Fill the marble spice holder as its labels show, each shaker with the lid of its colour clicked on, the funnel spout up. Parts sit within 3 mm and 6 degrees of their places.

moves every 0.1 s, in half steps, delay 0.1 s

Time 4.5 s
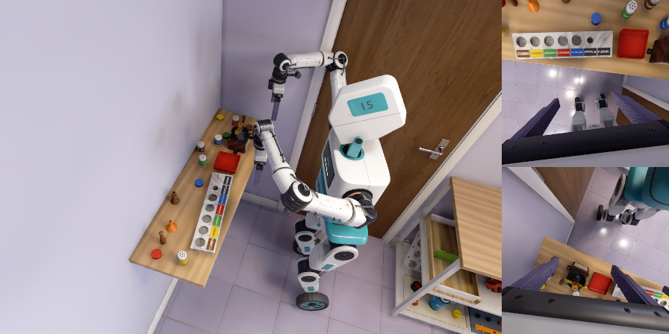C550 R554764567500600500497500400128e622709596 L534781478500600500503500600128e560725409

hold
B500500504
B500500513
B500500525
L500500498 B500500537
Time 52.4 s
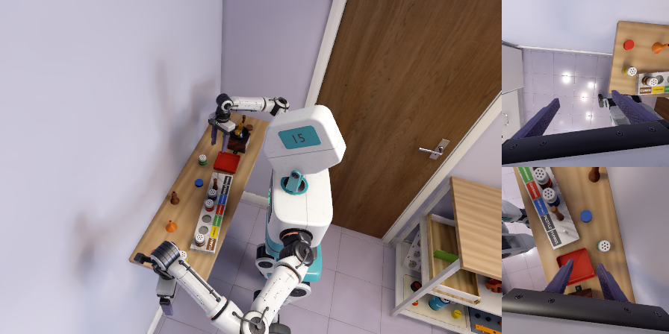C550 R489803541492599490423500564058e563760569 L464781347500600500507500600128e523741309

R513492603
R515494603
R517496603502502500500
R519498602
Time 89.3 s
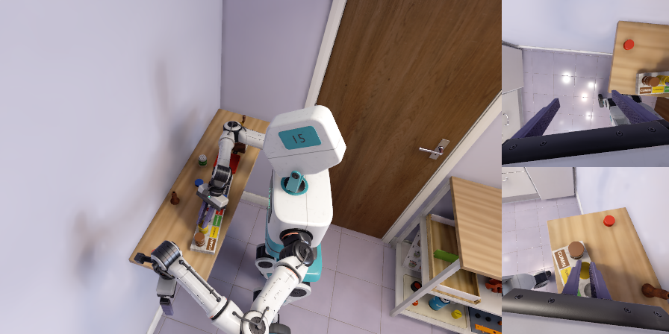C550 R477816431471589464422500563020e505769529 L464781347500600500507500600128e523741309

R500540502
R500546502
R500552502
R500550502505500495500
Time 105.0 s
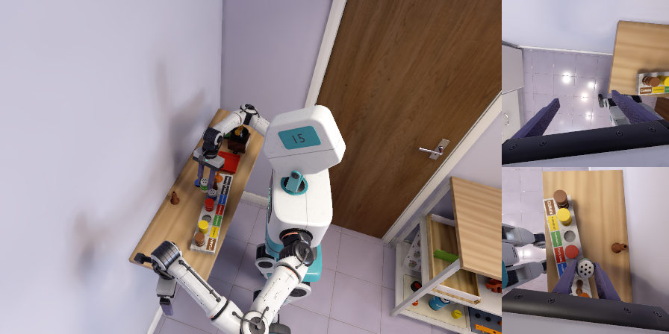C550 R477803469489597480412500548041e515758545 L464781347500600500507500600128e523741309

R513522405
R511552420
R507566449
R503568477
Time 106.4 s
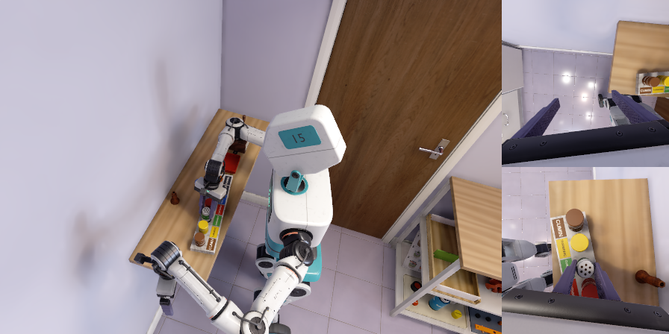C550 R481821447489597480412500548041e507767533 L464781347500600500507500600128e523741309

R500518500
R500520500
R500518500
R500514500
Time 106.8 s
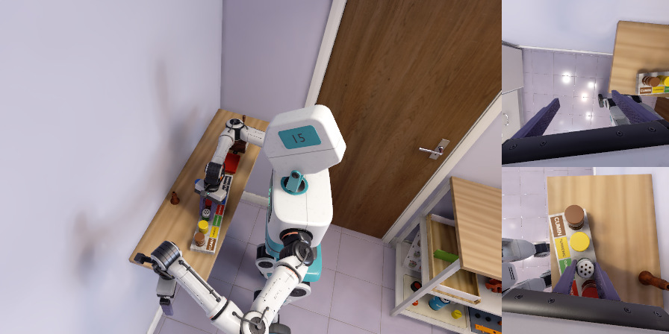C550 R481826447489597480412500548041e508769533 L464781347500600500507500600128e523741309

R500512500498500500517
R500508500
hold
R500502500
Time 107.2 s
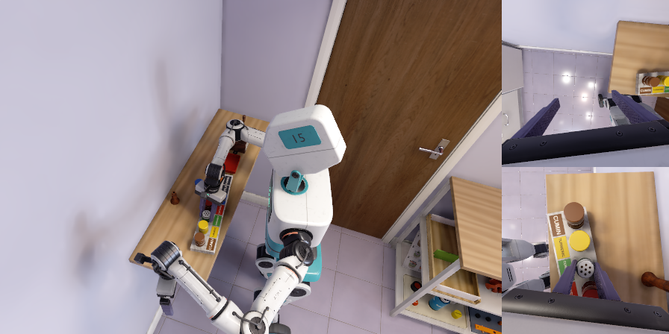C550 R481827447488597479412500548057e508770534 L464781347500600500507500600128e523741309

hold
hold
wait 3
R500486500
R500470500
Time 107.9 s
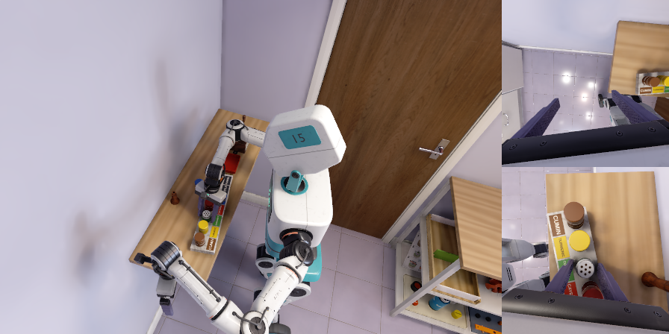C550 R481827447489597479412500548058e508770534 L464781347500600500507500600128e523741309

R500452500
R499438508502496500500
R491440536502490500500
R483452565500482500500
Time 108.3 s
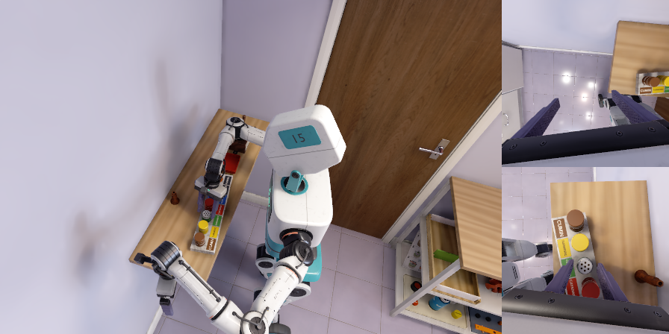C550 R480816449489597479411500546058e508764535 L464781347500600500507500600128e523741309

R478478584500476500500
R475500592500474500500
R475508594500474498500
R475510596500474500500
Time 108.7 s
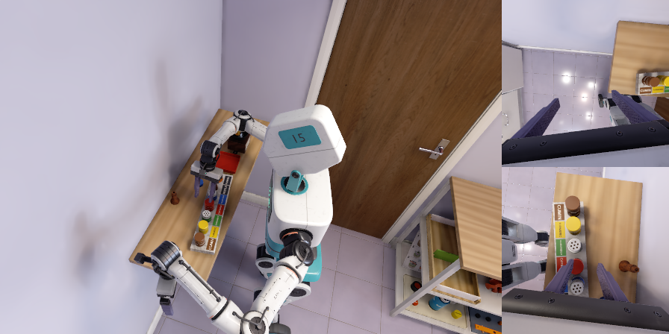C550 R475812468493597477404500530058e519764548 L464781347500600500507500600128e523741309

R475510596502474500500
R477510596502474500500
R475514594500472500500e532494526
R476522590500474502500e527496520
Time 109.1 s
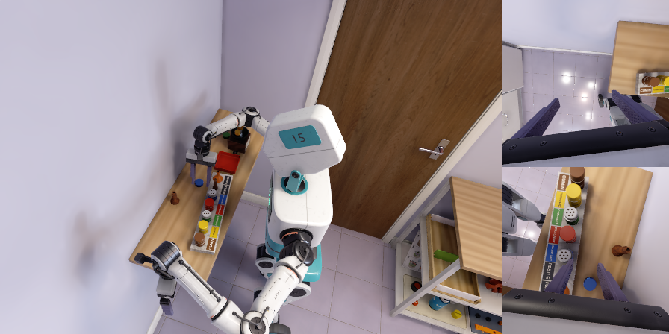C550 R470814489498597476400501510058e527764555 L464781347500600500507500600128e523741309

R483538565502482502500e516512510
R491554536502490500500e511520505
R496548515
R499532504
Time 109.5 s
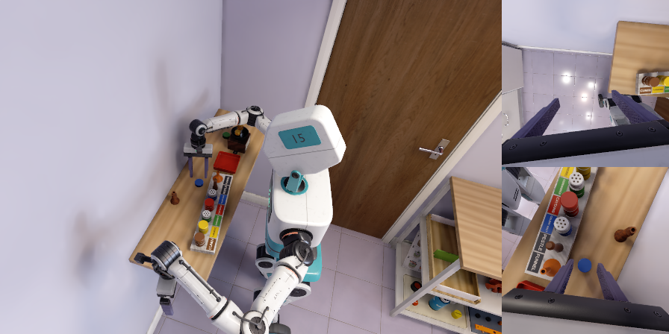C550 R467823502501597476400501498058e530767557 L464781347500600500507500600128e523741309

R500516500
R500506498
hold
hold
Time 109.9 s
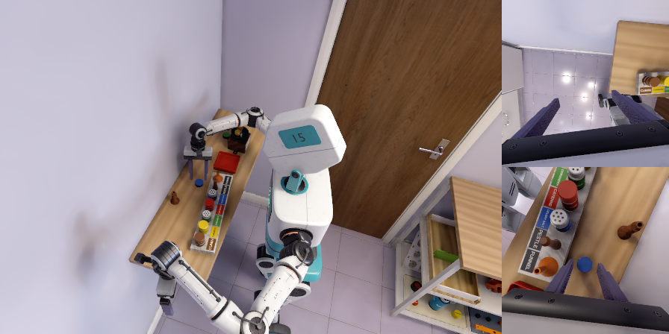C550 R467826502501597476400500498058e530768556 L464781347500600500507500600128e523741309

R502510500
R502520500
R500528500
R500532500
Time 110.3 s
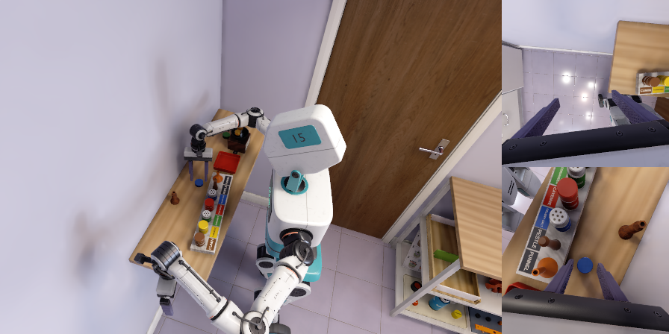C550 R467829502501597476400500498058e531770557 L464781347500600500507500600128e523741309

R500528500
R500520500500500500476
R500512500
R500506500
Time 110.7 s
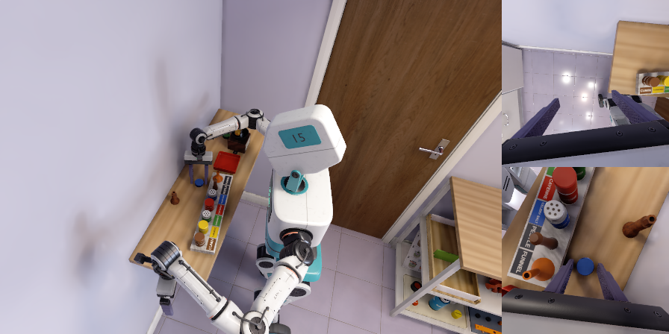C550 R467835502501597476400500498058e531771556 L464781347500600500507500600128e523741309

hold
hold
hold
hold
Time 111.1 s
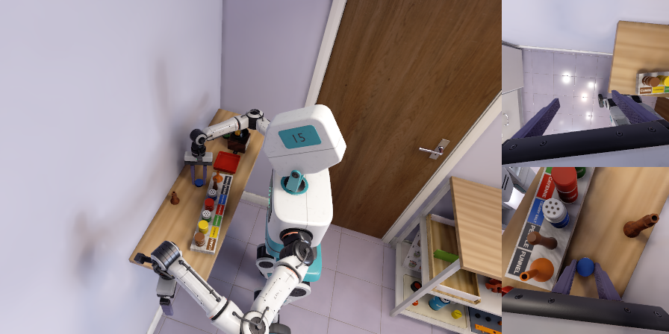C550 R467835502501597476400500498042e531771556 L464781347500600500507500600128e523741309

hold
R500486500
R500468498
R503446495
R509428491
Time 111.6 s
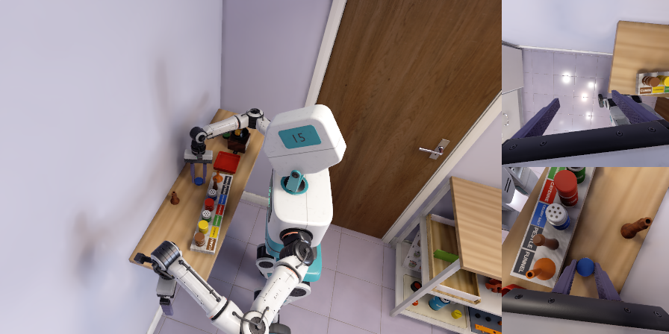C550 R467829501501597476400500498042e531769557 L464781347500600500507500600128e523741309

R517416479
R525412464
R539422448500498500500
R549438434
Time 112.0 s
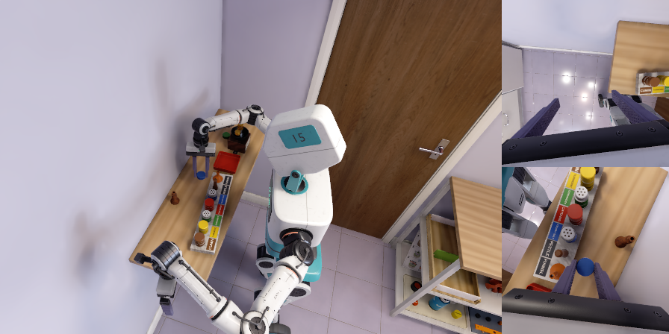C550 R473810494500597476400500498042e529763556 L464781347500600500507500600128e523741309

R556464427e484480490
R556492425
R540524444
R524548468
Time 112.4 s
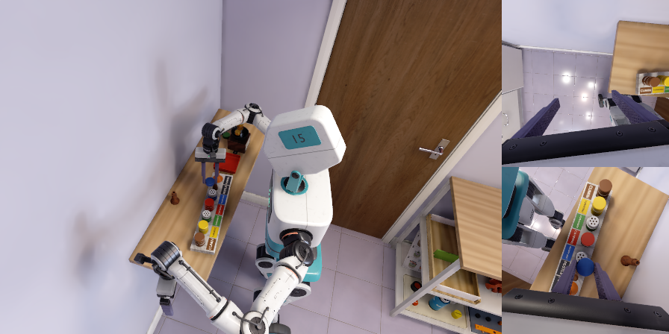C550 R484808479500597477400499497042e526762554 L464781347500600500507500600128e523741309

R510550488
R502536498
R500518500
hold
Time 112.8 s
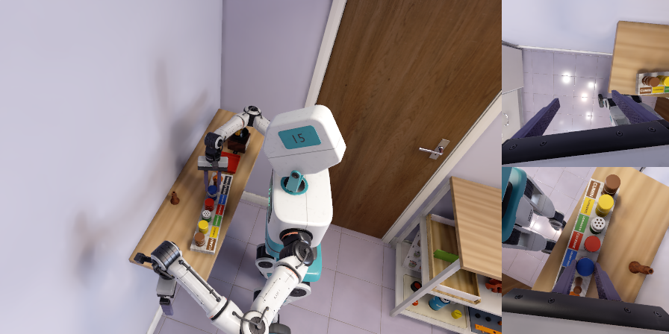C550 R485816477501597476400500497042e526765554 L464781347500600500507500600128e523741309

hold
R500504500
R500508500
R500512500
R500514500
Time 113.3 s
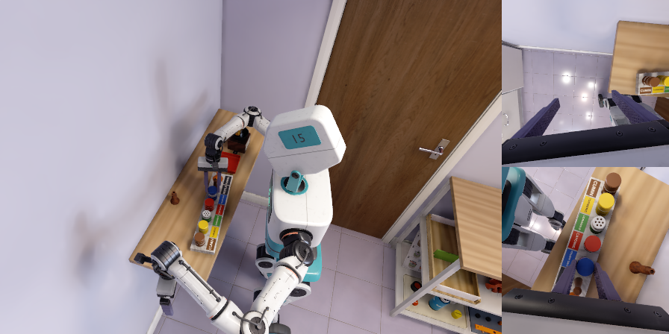C550 R485817477501597476400500497042e527766554 L464781347500600500507500600128e523741309

R500514500
R500512500500500500517
R500508500
R500506500
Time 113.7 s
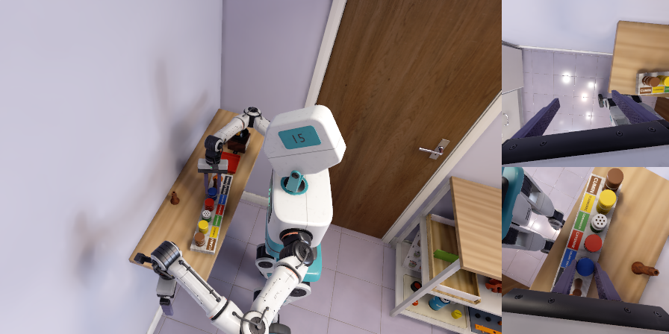C550 R485820477501597476400500497042e527767554 L464781347500600500507500600128e523741309

hold
hold
hold
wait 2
R500484500
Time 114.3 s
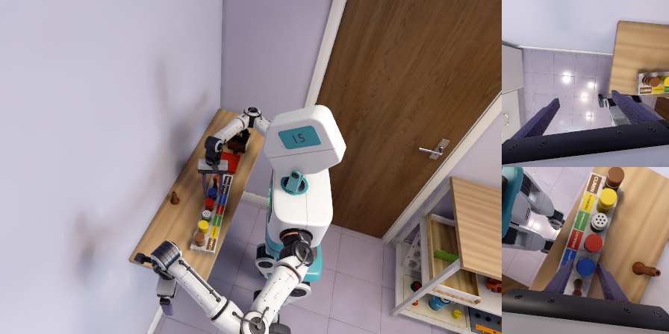C550 R485820477501597476400500497059e527767554 L464781347500600500507500600128e523741309

R500472498
R501472490
R500480484500502500461
R500488488
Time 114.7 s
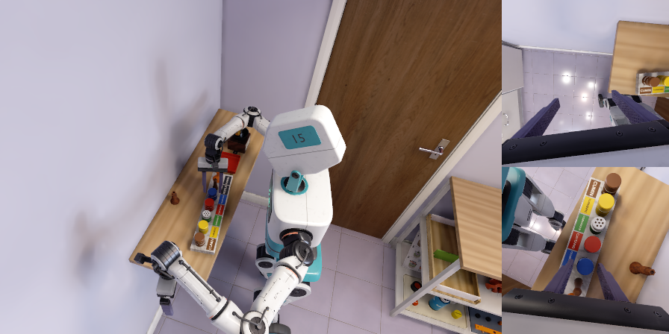C550 R486815476501597476400500497059e525765553 L464781347500600500507500600128e523741309

R499494496500500500500
hold
R500502500
R500506500
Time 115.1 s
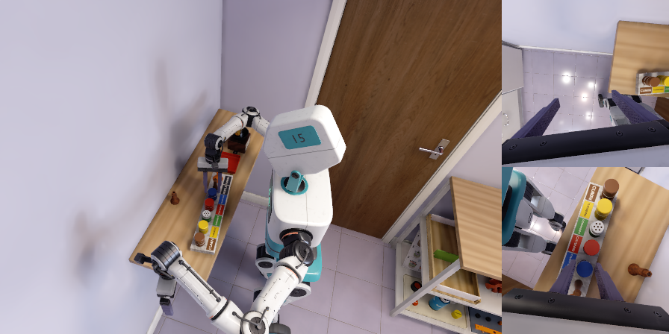C550 R486814475501597476400500498026e525765553 L464781347500600500507500600128e523741309

R500510500
R500512500
R500514500
R500518500
